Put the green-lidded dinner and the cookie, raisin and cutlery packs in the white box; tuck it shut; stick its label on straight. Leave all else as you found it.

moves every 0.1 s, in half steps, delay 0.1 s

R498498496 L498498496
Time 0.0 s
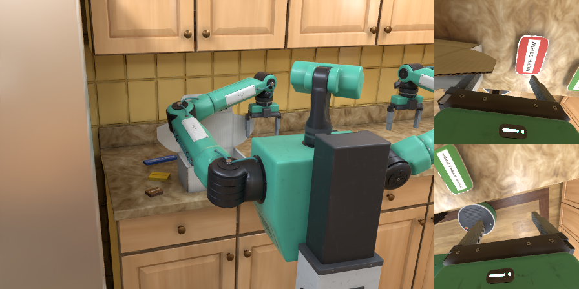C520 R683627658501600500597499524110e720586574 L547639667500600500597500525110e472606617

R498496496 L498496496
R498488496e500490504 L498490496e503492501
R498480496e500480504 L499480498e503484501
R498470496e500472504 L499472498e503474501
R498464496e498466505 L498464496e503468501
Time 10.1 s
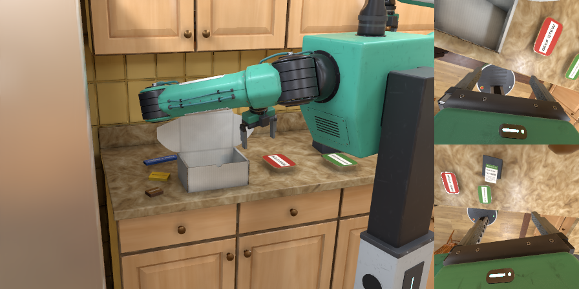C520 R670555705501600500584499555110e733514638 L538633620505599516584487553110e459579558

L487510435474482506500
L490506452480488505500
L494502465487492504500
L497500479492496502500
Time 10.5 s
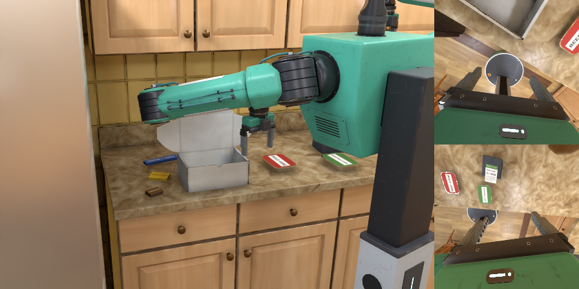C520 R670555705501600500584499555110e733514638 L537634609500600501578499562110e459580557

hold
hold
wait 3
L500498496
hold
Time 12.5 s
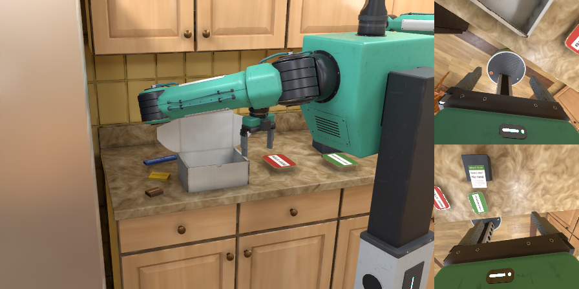C520 R675594707502600496594500533110e738535642 L536634608500600500578500563110e459580556

R463638478499512498500e495590531
R449636471499508498500e488584535
R436630464
R427618460
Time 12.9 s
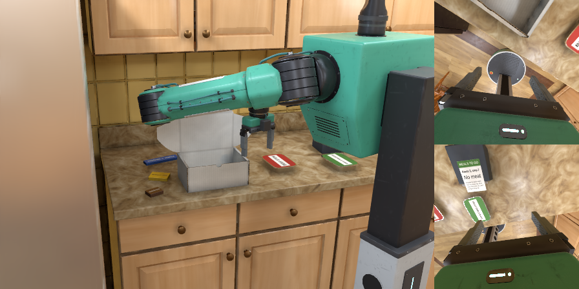C520 R666622703502600495596499527110e736552649 L536634608500600500578500563110e459580556

R420608454503500501500e467574542
R419596452504496500500e463560542
R421580451505494502500e460546541
R427568451504492503500e458544538
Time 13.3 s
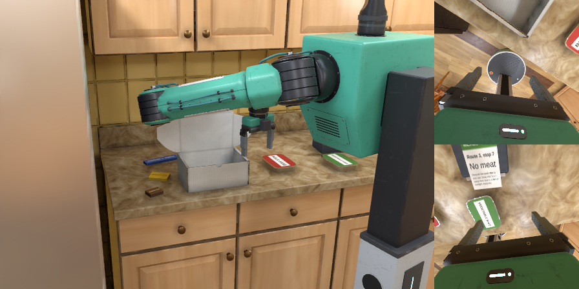C520 R649644694502600497596499529110e729565657 L536634608500600500578500563110e459580556

R435554453504492503500e463534533
R444544458504494503500e466526530
R454534464504494503500e470520525
R466524470e476518518
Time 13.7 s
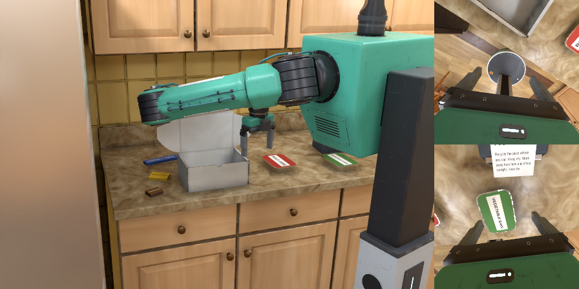C520 R637654686501600499594499533110e722570663 L536634608500600500578500563110e459580556

R477514480501496502500e484512512
R488506488e490508507
Re495502504
hold
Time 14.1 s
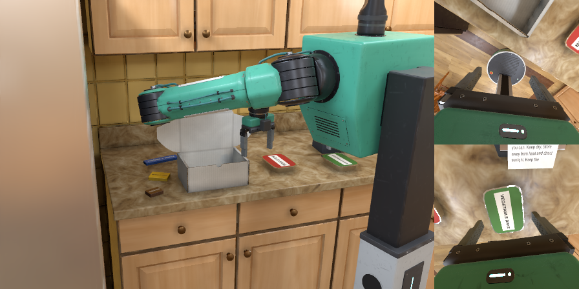C520 R634656684500600500594500535110e719572665 L536634608500600500578500563110e459580556

hold
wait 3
R500496496
hold
R500496496
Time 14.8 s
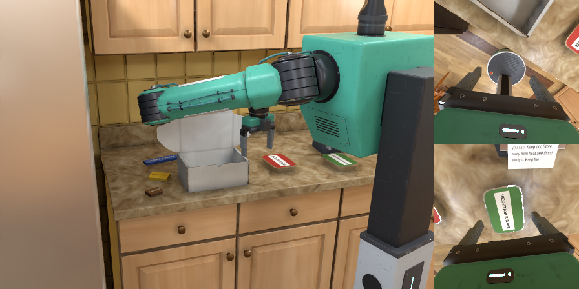C520 R634656684500600500594500535110e720571665 L536634608500600500578500563110e459580556

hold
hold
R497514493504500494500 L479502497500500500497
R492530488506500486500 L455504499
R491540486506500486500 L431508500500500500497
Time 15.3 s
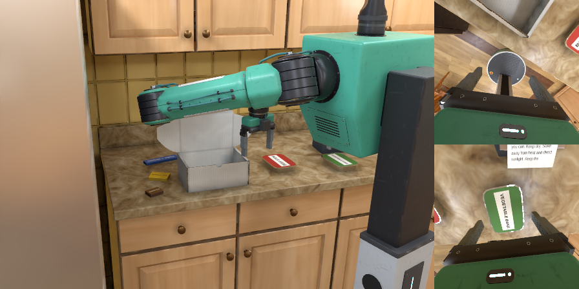C520 R634658683503600501594497535110e717574666 L534635608500600500578500563107e458579552

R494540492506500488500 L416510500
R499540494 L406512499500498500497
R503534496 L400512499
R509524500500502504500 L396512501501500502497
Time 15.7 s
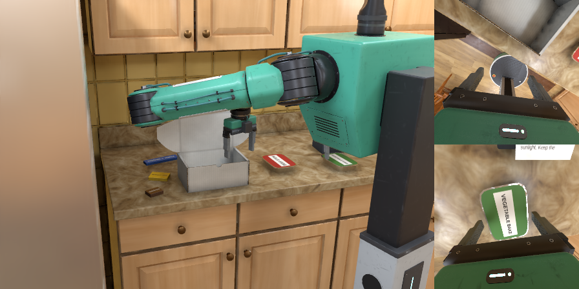C520 R633667682510599504593489535110e713579668 L516637609500600499577500563101e453576538

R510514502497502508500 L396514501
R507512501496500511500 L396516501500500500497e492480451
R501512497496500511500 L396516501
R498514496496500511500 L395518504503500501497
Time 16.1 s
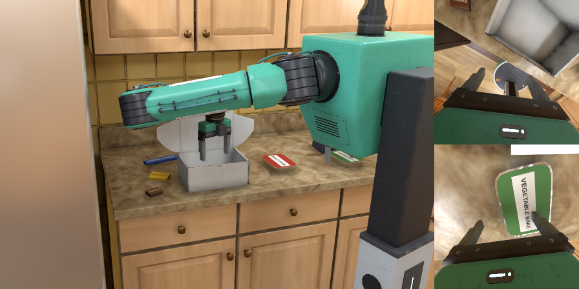C520 R634670683505600502594495534110e716578666 L494640609500600499578500563095e451573526

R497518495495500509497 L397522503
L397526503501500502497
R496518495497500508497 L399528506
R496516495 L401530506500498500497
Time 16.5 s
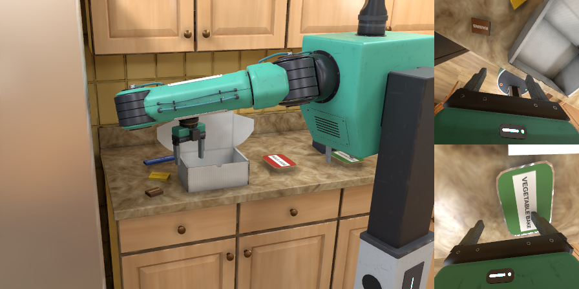C520 R635670683504600502594496534106e716578666 L472645609500600500578500563089e451572520

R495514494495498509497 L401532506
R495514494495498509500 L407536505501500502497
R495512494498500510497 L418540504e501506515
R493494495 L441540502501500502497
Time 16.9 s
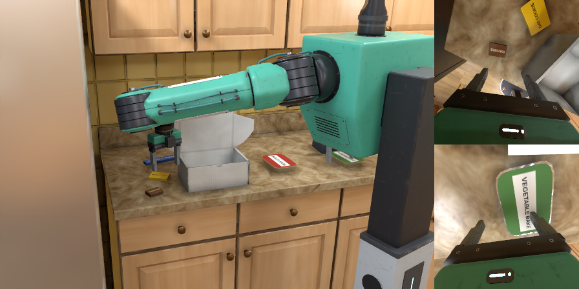C520 R635670683504600502594496534102e716578666 L452653610500600500577499563083e452574521

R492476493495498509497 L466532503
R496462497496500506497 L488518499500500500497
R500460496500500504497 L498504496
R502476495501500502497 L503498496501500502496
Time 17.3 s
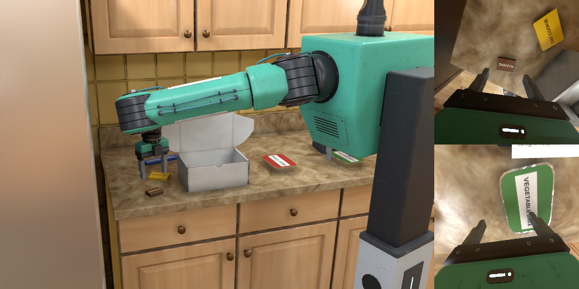C520 R633665682501600500594499534096e718575665 L445659611501600500577499563077e452575522

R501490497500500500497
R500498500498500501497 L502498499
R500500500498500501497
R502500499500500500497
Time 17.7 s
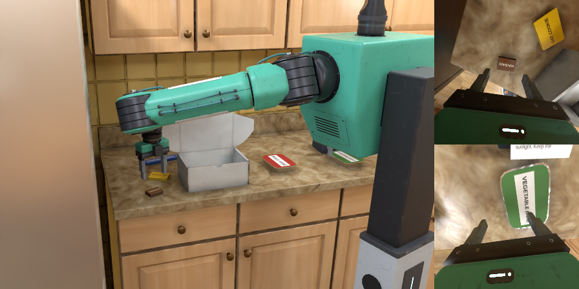C520 R634663682500600500594500534090e718575665 L445659611500600500577500563073e452575522

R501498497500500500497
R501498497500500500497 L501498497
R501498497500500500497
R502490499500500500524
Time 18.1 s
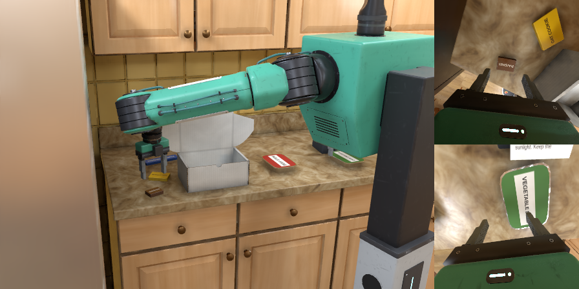C520 R634663682500600500594500534084e718575665 L445659611500600500577500563073e452575522

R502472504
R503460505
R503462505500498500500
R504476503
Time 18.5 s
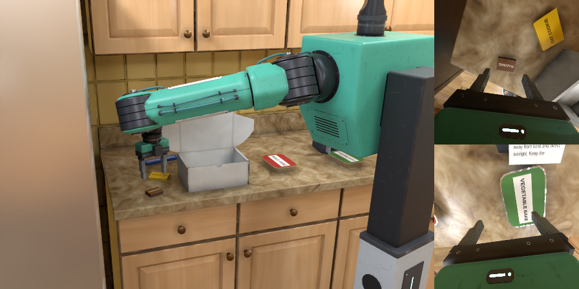C520 R634658683500600500594500534110e720572664 L445659611500600500577500563073e452575522

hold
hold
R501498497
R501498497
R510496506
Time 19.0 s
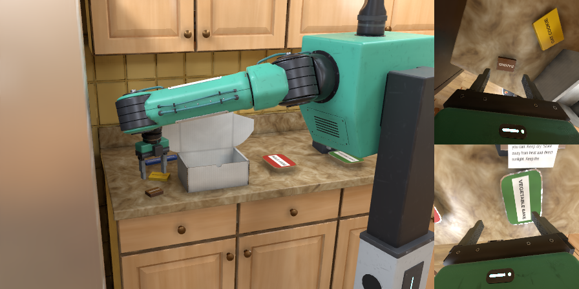C520 R634656683500600500594500535110e720572664 L445659611500600500577500563073e452575522

R526494521501498502500
R540488532
R546480540502498499500
R536484534502498499500
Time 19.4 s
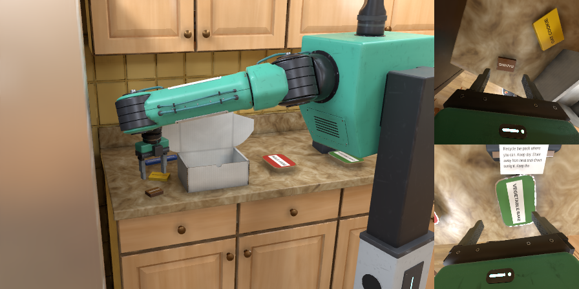C520 R640654688500600500593500536110e724568661 L445659611500600500577500563073e452575522

R521504521
R507516505
R502510499
hold
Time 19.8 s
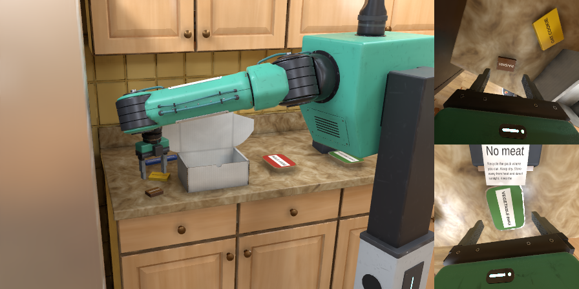C520 R644655693500600500593500537110e725568661 L445659611500600500577500563073e452575522

hold
R498518496504500494500
R496538497505500487500e471526523
R496550495505500487500e466530525
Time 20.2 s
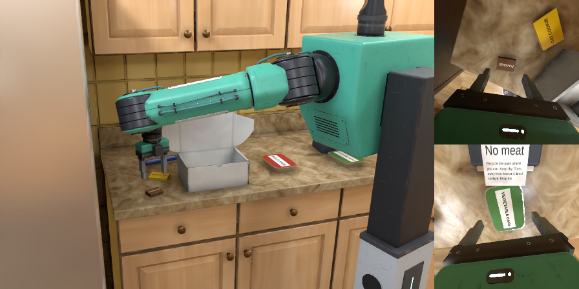C520 R643658692503600502593497537110e722570663 L445658611500600500577500563073e452575522

R496548497506500488500
R500546496
R503540496
R509528500500498504500
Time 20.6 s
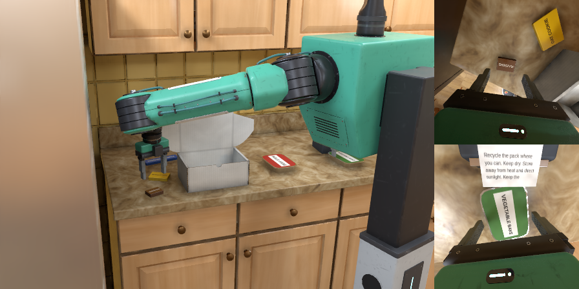C520 R643668692510599504593489536110e718575665 L445659611500600500577500563073e452575522

R512518503497500508500
R510512502496500511500
R502512499496500511500
R499510498497500508500
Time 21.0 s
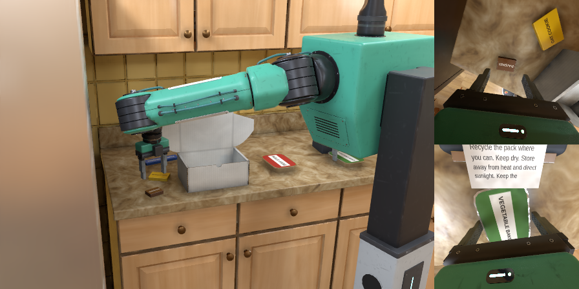C520 R644672693504600502593496537110e720575664 L445659611500600500577500563073e452575522

R498508496496500506500
hold
hold
hold
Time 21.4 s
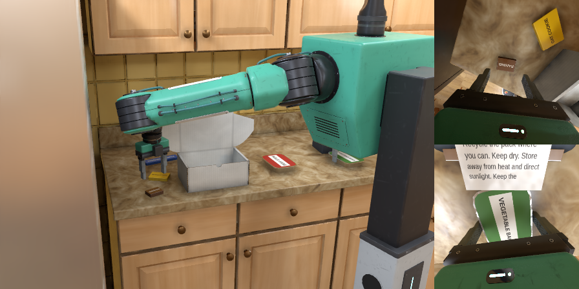C520 R644674692500600500593500537110e720575664 L445659611500600500577500563073e452575522

R502498499501500502497
hold
hold
R499498498
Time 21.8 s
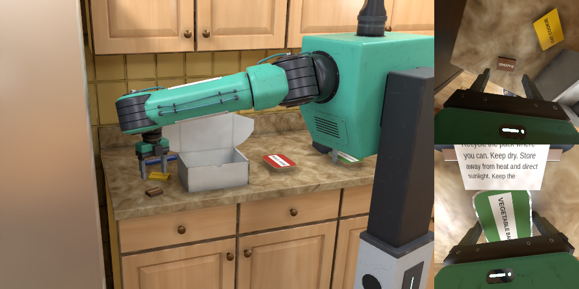C520 R644674693500600500593500537110e720574663 L445659611500600500577500563073e452575522

hold
R501498497500500500497
R501498497
R501498497500500500497
